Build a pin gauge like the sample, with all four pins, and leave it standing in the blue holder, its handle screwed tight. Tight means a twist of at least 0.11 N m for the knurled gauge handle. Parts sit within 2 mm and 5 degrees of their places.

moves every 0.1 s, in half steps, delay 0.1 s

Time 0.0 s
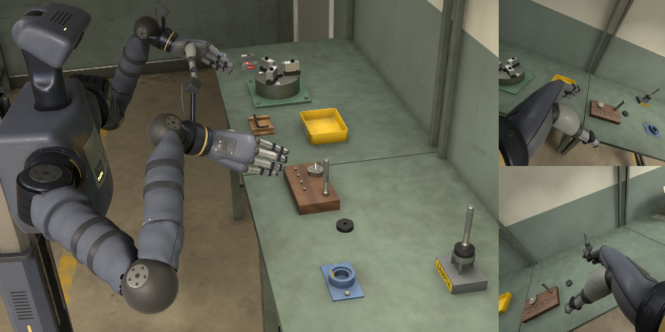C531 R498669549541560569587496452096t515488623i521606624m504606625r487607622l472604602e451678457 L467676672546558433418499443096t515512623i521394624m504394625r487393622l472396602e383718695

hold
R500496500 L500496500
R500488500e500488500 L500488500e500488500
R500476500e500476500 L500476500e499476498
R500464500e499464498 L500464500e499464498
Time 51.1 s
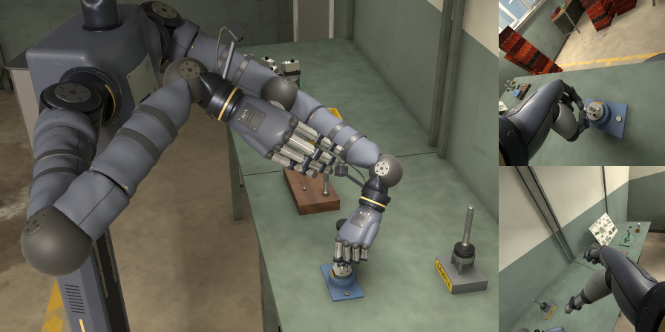C531 R521624479572560535546497411096t515488623i521606624m504606625r487607622l472604602e429631428 L544735532496600495564507577000t518464606i519446608m506455564r490457557l478458552e511664601

L501500502m500500502r500500502
hold
hold
hold
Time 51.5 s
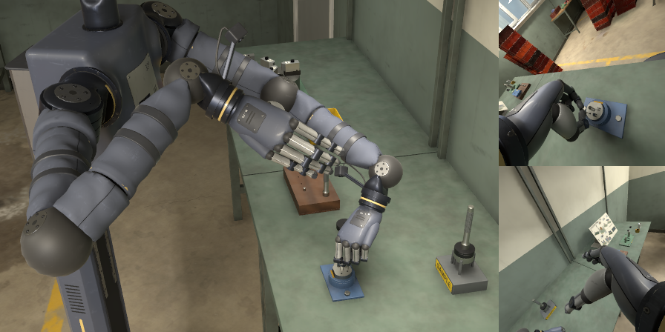C531 R521624479572560535546497411096t515488623i521606624m504606625r487607622l472604602e429631428 L544735532496600495564506577000t518464606i519446608m506456567r490458559l479459553e511664602

L500504500496500500500
L500506500490500504500
L499506503
hold
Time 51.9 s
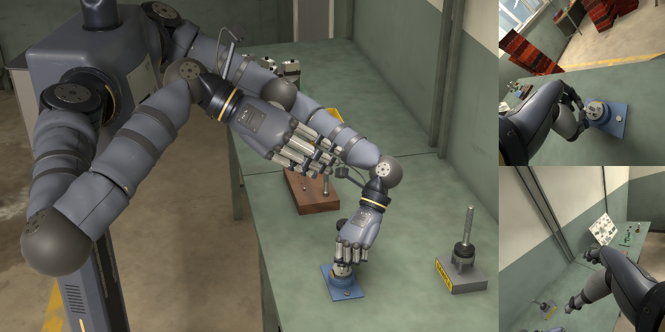C531 R521624478572560535546497411096t515488623i521606624m504606625r487607622l472604602e429631428 L544736532494599491563511577000t518464606i519446608m506456567r490458559l479459553e511665602

hold
hold
L500504500
L500510500
L500516500
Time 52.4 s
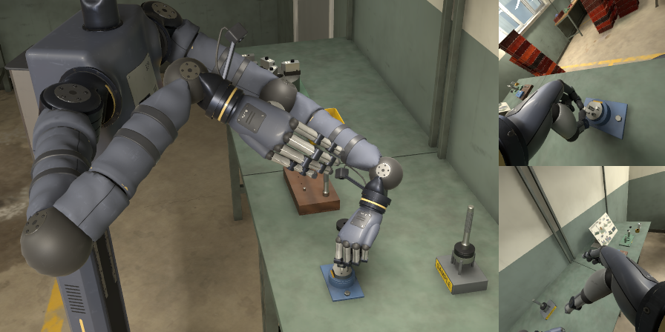C531 R521624478572560535546497411096t515488623i521606624m504606625r487607622l472604602e429631428 L544737532494599491563511577000t518464606i519446608m506456567r490458559l479459553e511665601

L500522500
L500522500
L500520500
L500512500
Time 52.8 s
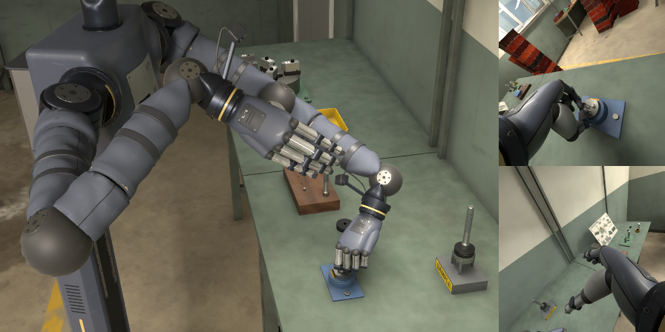C531 R521624478572560535546497411096t515488623i521606624m504606625r487607622l472604602e429631428 L544741532494599491563511577000t518464606i519446608m506456567r490458559l479459553e509666597

hold
hold
Ll500500501
Lt500499500i500501500l500500501
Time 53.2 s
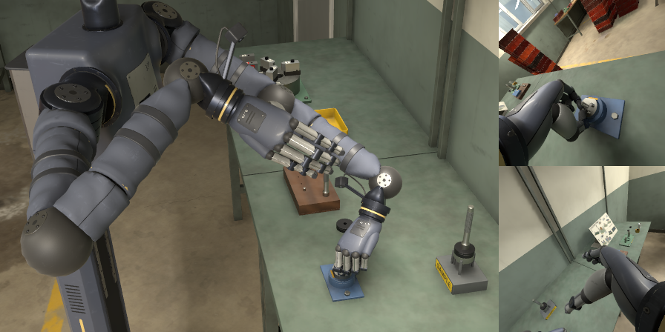C531 R521624479572560535546497411096t515488623i521606624m504606625r487607622l472604602e429631428 L544742532494599491563511577000t518464606i519446608m506456567r490458559l479459553e508666595

Lt500501500i500499500l500500499
Lt500502500i500498500l500500499
Lt500504500i500497500
Lt500505500i499496499
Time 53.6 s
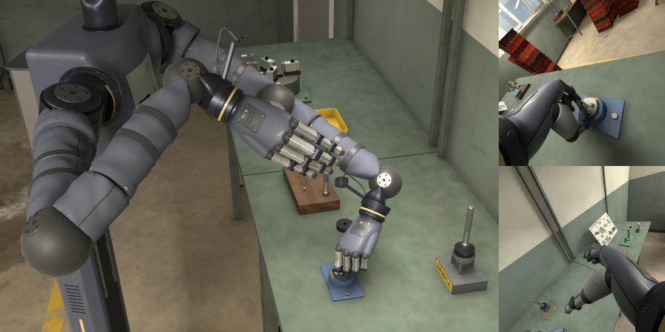C531 R521624478572560535546497411096t515488623i521606624m504606625r487607622l472604602e429631428 L544742532494599491563511577000t518465606i519444609m506456567r490458560l478459553e508666595

hold
Li500498500
hold
L501498502t500501500
L501494502
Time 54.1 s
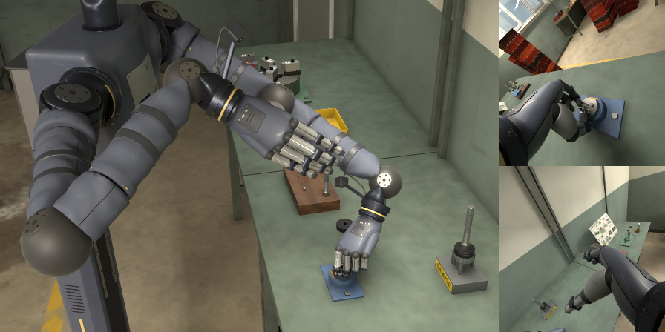C531 R521624478572560535546497411096t515488623i521606624m504606625r487607622l472604602e429631428 L544742532494599491563511577006t518470606i518440608m506456567r490458560l478459553e508666595

L501474502498500501500t500499500i499498500m500500502r500501501l500500502
L498456501498498501500t500498501m500501504r500500502e519490554
L490462511500484500500m500501505r500500503l500500503e518500590
L479478523501470502500t500499500m500500502r499500503
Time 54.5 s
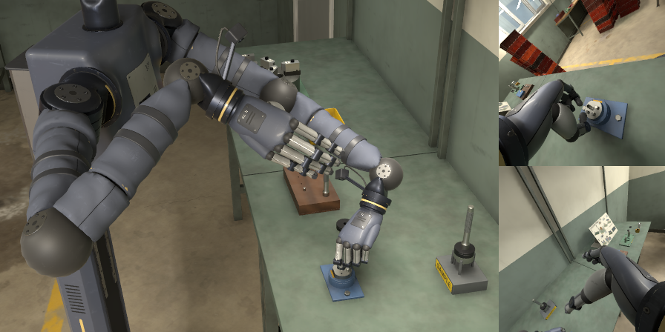C531 R521624478572560535546497411096t515488623i521606624m504606625r487607622l472604602e429631428 L545737532494599490563511577006t517469606i518439608m506456569r490458561l478459555e511665601

L472488534501462502500m500500502
L469490540500460500500m500500502r500500502l500500502
L470492542498462501500
L473492545498462501500m500499502r500501501
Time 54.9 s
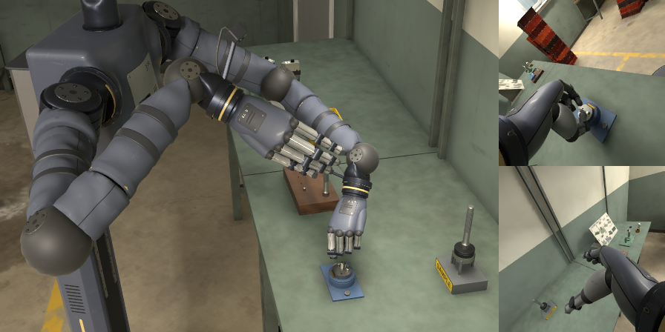C531 R521624479572560535546497411096t515488623i521606624m504606625r487607622l472604602e429631428 L539733540497599490538510592005t517468606i518438608m506457573r490458564l478459558e511668626

L474494546499462503500r500501501l501501501
L476494545499462503500
L477496547501462502500r500501501
L480498548500460500500l500501501
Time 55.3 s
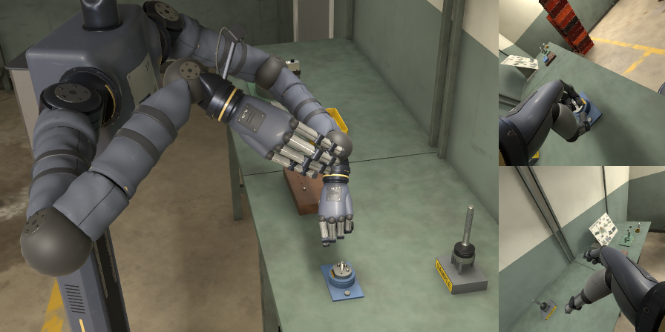C531 R521624478572560535546497411096t515488623i521606624m504606625r487607622l472604602e429631428 L534732549499599489511511599006t517468606i518438608m507456574r490459565l479460559e507667645

L480498548500460500500e476484564
L480498548501462502500
L482496546499462503500
L483498548499460503500
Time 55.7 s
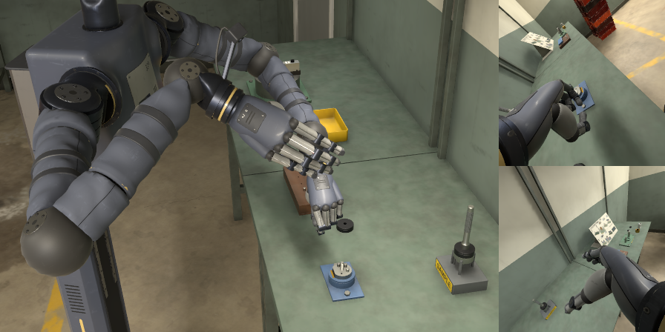C531 R521624479572560535546497411096t515488623i521606624m504606625r487607622l472604602e429631428 L530731560502599490482510598006t517468606i518438608m507456574r490460566l478461560e501664659

L484500550501460502500
L484500550501462502500
L485500549500462500500
L485502549502460499500
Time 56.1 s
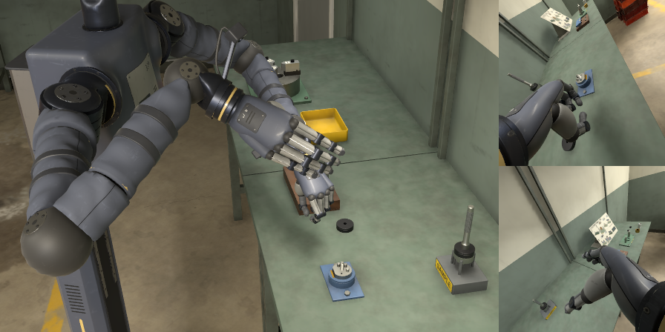C531 R521624479572560535546497411096t515488623i521606624m504606625r487607622l472604602e429631428 L526731570503600491454510588006t517468606i518438608m507456574r490460566l478461560e491666669

L485502549503460501500
L485502549501462502500
L488502550500462500500
L488502550500462500500
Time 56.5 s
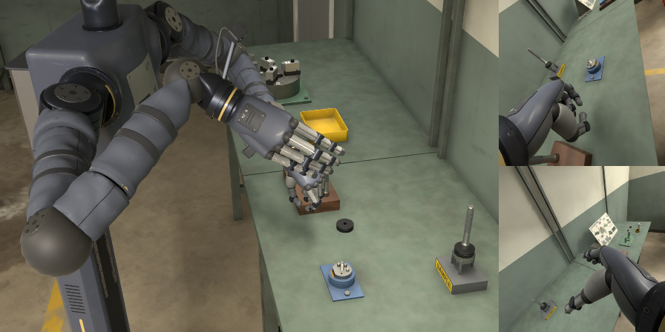C531 R521624479572560535546497411096t515488623i521606624m504606625r487607622l472604602e429631428 L524731580505600492433509574006t517468606i518438608m507456574r490460566l478461560e480669677

L488502550501462502500
L488504550503460501500
L488504550503460501500
L490504548501462502500
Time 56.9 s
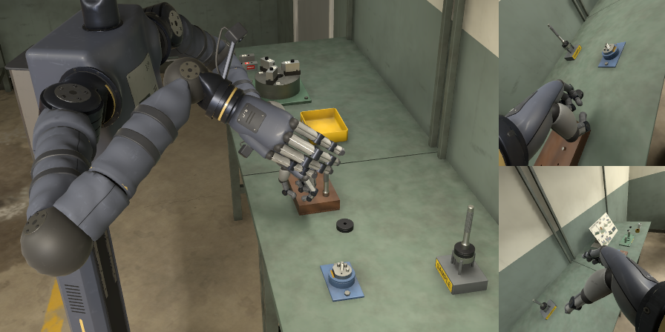C531 R521624479572560535546497411096t515488623i521606624m504606625r487607622l472604602e429631428 L521732592507600495413508549006t517468606i518438608m507456574r490460566l478461560e471669681

L491504550501462502500
L491506550503462501500
L493506549502462499500e482496509
L495506550500462500500
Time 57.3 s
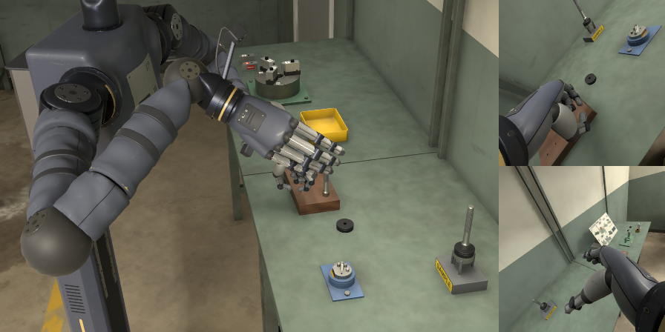C531 R521624479572560535546497411096t515488623i521606624m504606625r487607622l472604602e429631428 L519732602507600497404507526006t517468606i518438608m507456574r490460566l478461560e465669684

L496508551501462502500
L498508550501462502500
L502510548503460501500
L505512546503460501500
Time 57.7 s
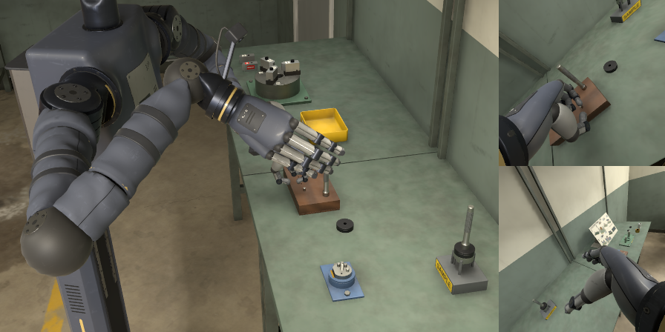C531 R521624479572560535546497411096t515488623i521606624m504606625r487607622l472604602e429631428 L519734614507600499400507494006t517468606i518438608m507456574r490460566l478461560e462668686

L506510536501462502500
L511510521501464502500
L528514499502478499500
L543518483502492499500
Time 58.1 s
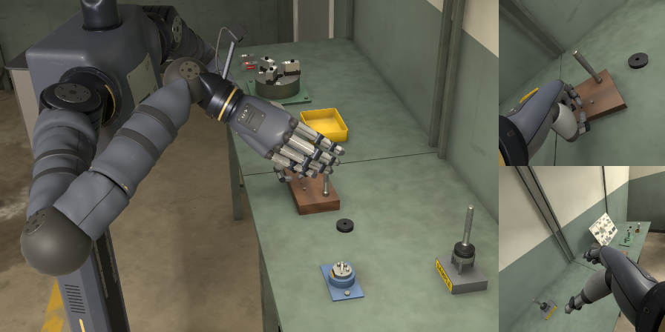C531 R521624479572560535546497411096t515488623i521606624m504606625r487607622l472604602e429631428 L521737620506600502406506467006t517468606i518438608m507456574r490460566l478461560e460672684

L533516482
L514512492
hold
hold
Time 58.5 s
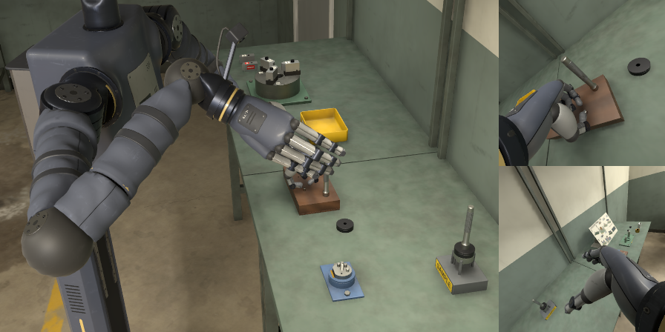C531 R522624478572560535546497411096t515488623i521606624m504606625r487607622l472604602e429631428 L527740618506600503406507466006t517468606i518438608m507456574r490460566l478461560e462678679

hold
hold
hold
L498510501
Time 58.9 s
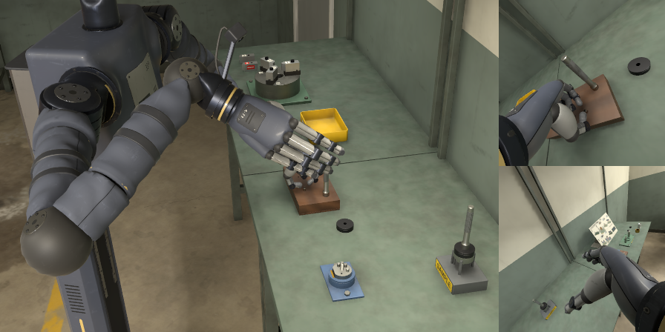C531 R521624479572560535546497411096t515488623i521606624m504606625r487607622l472604602e429631428 L526740618506600502406507466006t517468606i518438608m507456574r490460566l478461560e462678679

L498518501e502500499
L498520501
L500514500
L500508500
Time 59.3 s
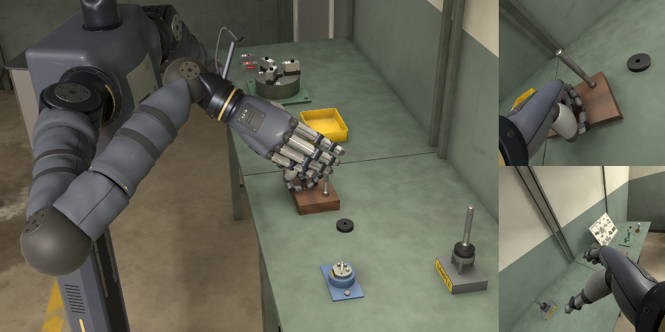C531 R521624479572560535546497411096t515488623i521606624m504606625r487607622l472604602e429631428 L526743618506600502406507466006t517468606i518438608m507456574r490460566l478461560e462678678

hold
hold
Lt500495501i501506500
hold
Li501506499
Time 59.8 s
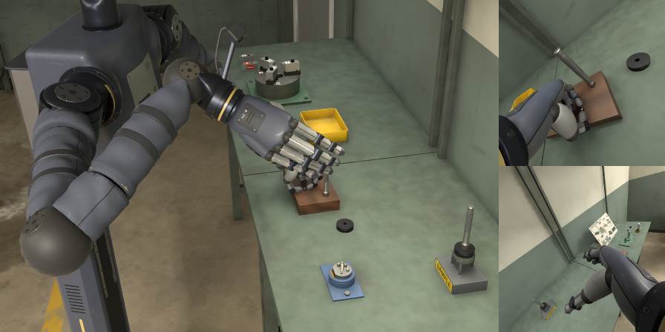C531 R521624478572560535546497411096t515488623i521606624m504606625r487607622l472604602e429631428 L526743618506600502406507466002t517465606i518441608m507456574r490460566l478461560e462678678

Li500506499
Lt500503499i500501499
Lt501501498i501502498m500500499r500500499l501500499
Lt501498497i501504497m500500497r500500497l501500497
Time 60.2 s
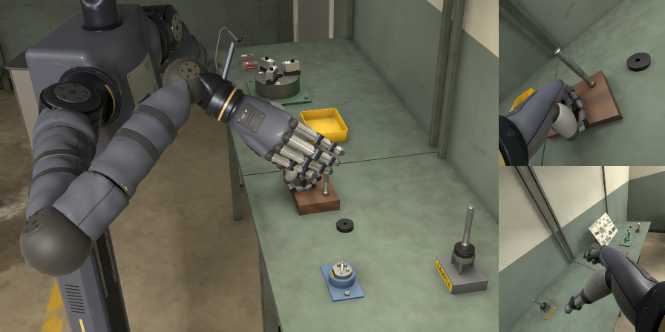C531 R521624478572560535546497411096t515488623i521606624m504606625r487607622l472604602e429631428 L526743618506600502406507466000t517464606i519445608m507456574r490460566l478461560e462678678

Lt501496498
Lt500495499i500504499m500500497r500500497l501500497
Lm500500497r500500497
Li501505498m500500497r500500497l501499498
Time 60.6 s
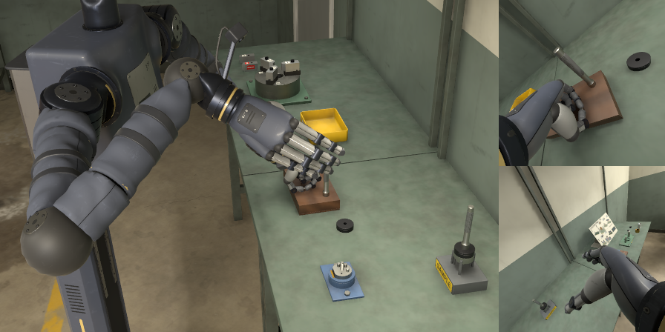C531 R521624479572560535546497411096t515488623i521606624m504606625r487607622l472604602e429631428 L526744618506600502406507466000t518464605i519446607m507456571r490460563l479461557e462678678

Lm500500497r500500497l500500498
Lt501495498m500500497r500499497l500500498
L498496501m500500497l500500498
L497484499
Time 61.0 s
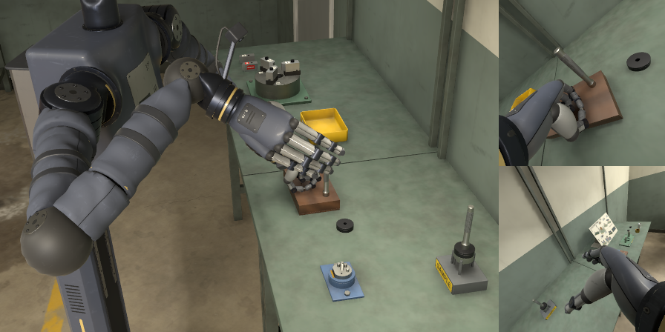C531 R521624479572560535546497411096t515488623i521606624m504606625r487607622l472604602e429631428 L526744618506600502406507466000t518463605i519446608m507456566r490460559l479461553e462678678

L499470498i501506497m500500497r500499498l500499498
L500460500
L488458507
L465466519m500499499r499499499l500499499
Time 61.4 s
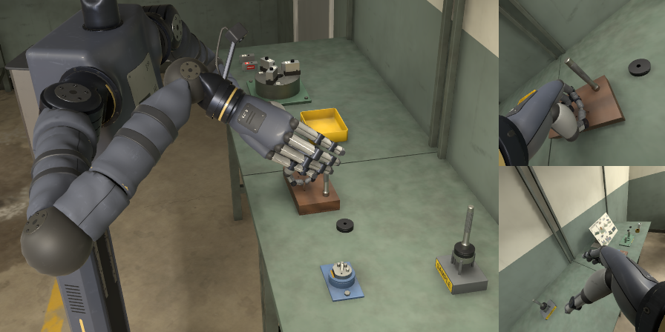C531 R521624479572560535546497411096t515488623i521606624m504606625r487607622l472604602e429631428 L526737618506600502406507466000t518463606i519446608m507456563r490459557l478460551e463676679

L456478506500506500500
L468486468500514500500
L484488428500520500500e516534469
L499488402500522500500
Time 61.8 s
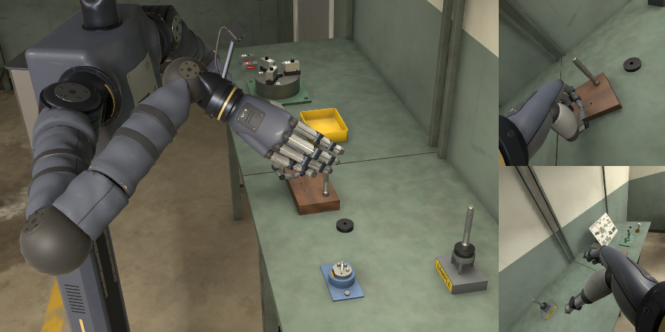C531 R521624479572560535546497411096t515488623i521606624m504606625r487607622l472604602e429631428 L519733617507600502405507470000t518463606i519446608m507455563r490458556l478459551e460673683

L507488393501524502500
L511490392501524502500
L517490393500522500500
L520492394498522501500e543536422
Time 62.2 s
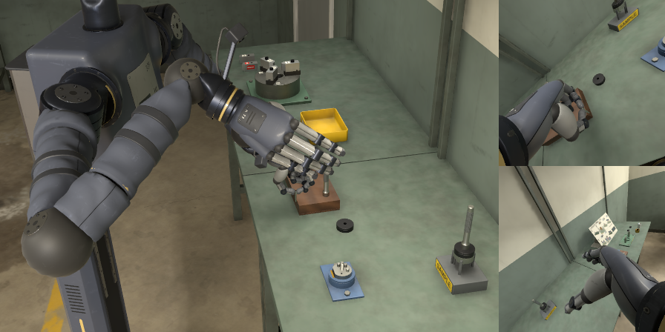C531 R521624478572560535546497411096t515488623i521606624m504606625r487607622l472604602e429631428 L520730592506600501401506489000t518463606i519446608m507455562r490458556l478459551e467685669

L522492395498522501500e547526424
L525492395499522498500e546522422
L527494394499524498500e542518420
L528494396500524500500e541510421
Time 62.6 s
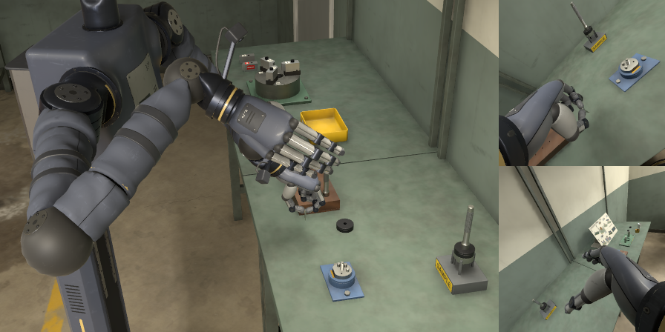C531 R521624479572560535546497411096t515488623i521606624m504606625r487607622l472604602e429631428 L525728570507600500400507506000t518463606i519446608m507455562r490458556l478459551e476692652

L532496398498522501500e541502421
L536498398498522501500e539496422
L540502400499522498500e538492425
L546506403499522498500
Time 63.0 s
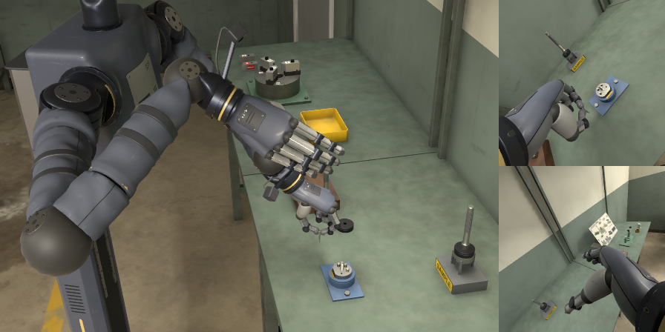C531 R521624479572560535546497411096t515488623i521606624m504606625r487607622l472604602e429631428 L531728550506600499402506520000t518463606i519446608m507455562r490458556l478459551e485693634

L547508420498522501500
L539510445498524501500
L525518473497518499500
L511526491
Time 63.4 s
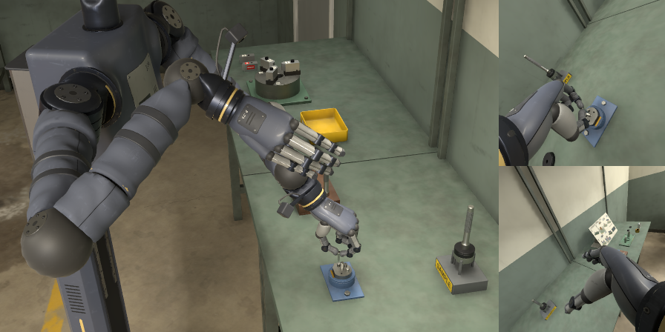C531 R521624478572560535546497411096t515488623i521606624m504606625r487607622l472604602e429631428 L540730532505600499407505537000t518463606i519446608m507455562r490458556l478459551e492689621

L501528502
L499518503
L501508502
hold
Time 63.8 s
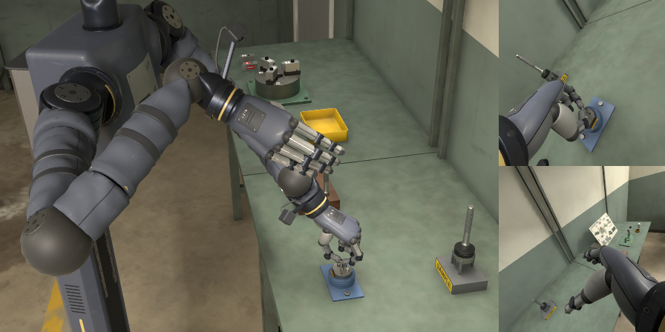C531 R521624479572560535546497411096t515488623i521606624m504606625r487607622l472604602e429631428 L541734531505600497409506540000t518463606i519446608m507455562r490458556l478459551e492690620

hold
hold
hold
hold
hold
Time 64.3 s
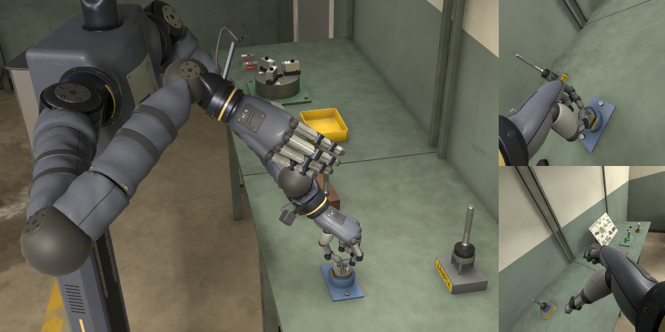C531 R521624479572560535546497411096t515488623i521606624m504606625r487607622l472604602e429631428 L541735531506600497408506540000t518463606i519446608m507455562r490458556l478459551e491690620

L500504500
L499506503
L499504503
hold
hold
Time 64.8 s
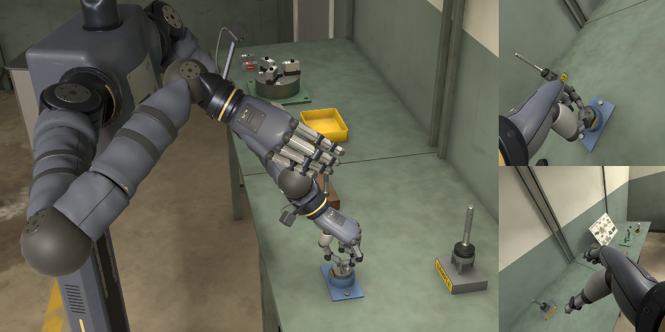C531 R521624478572560535546497411096t515488623i521606624m504606625r487607622l472604602e429631428 L541736532506600497408506540000t518463606i519446608m507455562r490458556l478459551e491690620

L500504500
L500510500
L500516500
L500520500
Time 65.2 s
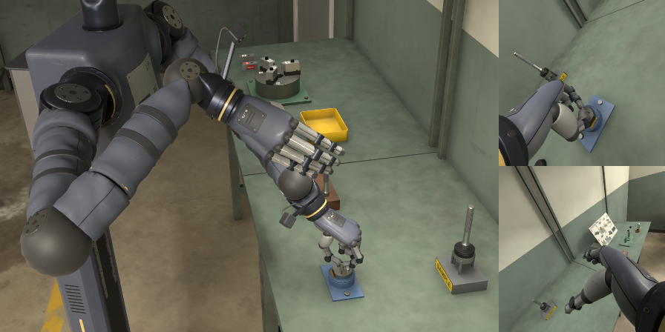C531 R521624478572560535546497411096t515488623i521606624m504606625r487607622l472604602e429631428 L541737532506600497408506540000t518463606i519446608m507455562r490458556l478459551e491690620

L498520501
L498518501
L500512500
L500504500
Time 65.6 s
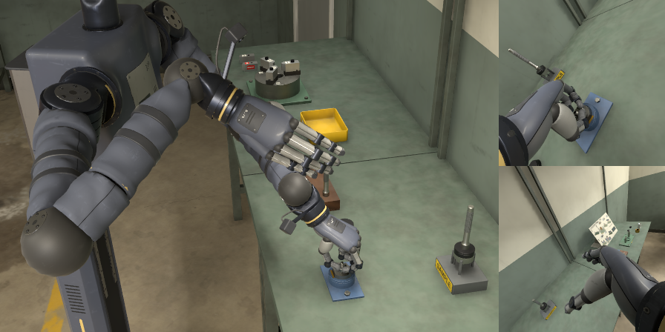C531 R521624478572560535546497411096t515488623i521606624m504606625r487607622l472604602e429631428 L541741532505600497408506540000t518463606i519446608m507455562r490458556l478459551e490691620

hold
hold
Lt501497499i501504498r500499500
Lt500499499i500502499
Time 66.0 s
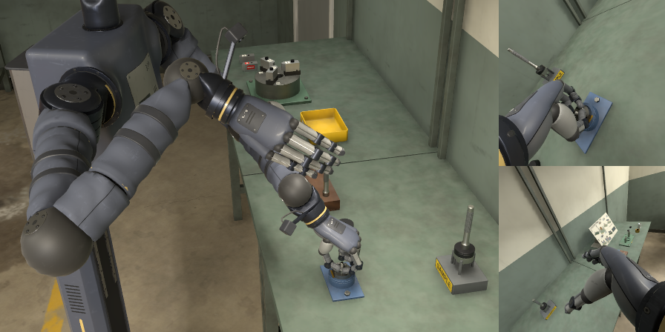C531 R521624479572560535546497411096t515488623i521606624m504606625r487607622l472604602e429631428 L541741532506600497408506540000t518463606i519446608m507455562r490458556l478459551e490691620

Lt500501500i500499500r500501500
Lt500502500i500498500r500501500
Lt500503500i500497500
Lt500504500i499496500
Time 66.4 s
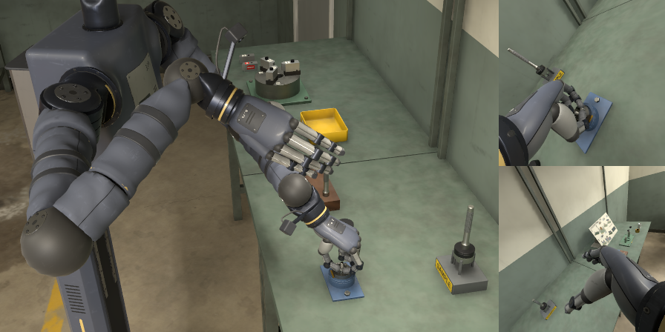C531 R521624478572560535546497411096t515488623i521606624m504606625r487607622l472604602e429631428 L541741532506600497408506540001t518465606i519444608m507455562r490459556l478459551e490691620

Lt499511501i498487500m500501505r500500503l500501501
Lt498518503i498480500m500502507r500501503l501502505
Lt498515502i498482501m500502507r500501507l500501504
Lm499500506l501501506
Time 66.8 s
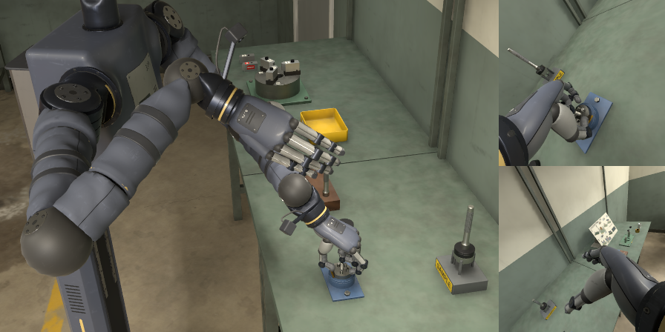C531 R521624478572560535546497411096t515488623i521606624m504606625r487607622l472604602e429631428 L541741532506600497408506540024t516480608i517427608m507457568r490459559l478460554e490691620

Lm499499504r500500504
Lt500501500m500499503r500500502l501500504
Lr500500502l500500502
L498498501
L498496501
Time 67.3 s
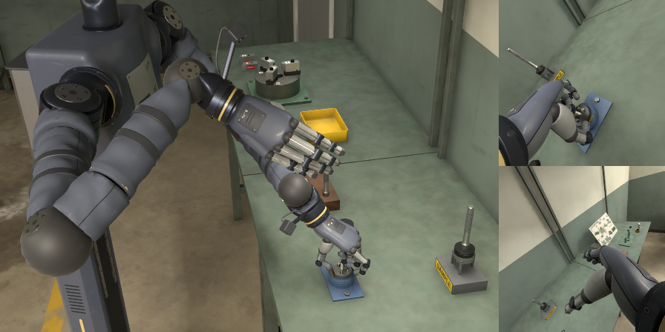C531 R521624478572560535546497411096t515488623i521606624m504606625r487607622l472604602e429631428 L541741532506600497408506540032t516485608i516421609m506456574r490460565l479461559e490691620

L498478501
L499460503e513490506
L501460513494486499500e504496514
L503472528489472497500
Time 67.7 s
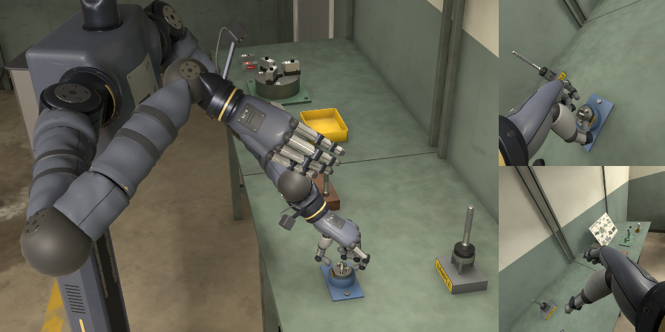C531 R521624478572560535546497411096t515488623i521606624m504606625r487607622l472604602e429631428 L541737532506600497408507540032t516485608i516421609m506456574r490460566l478461560e491690621

L506482544485464498500
L507486554485464498500
L508494559486464497500
L510498558485464495500
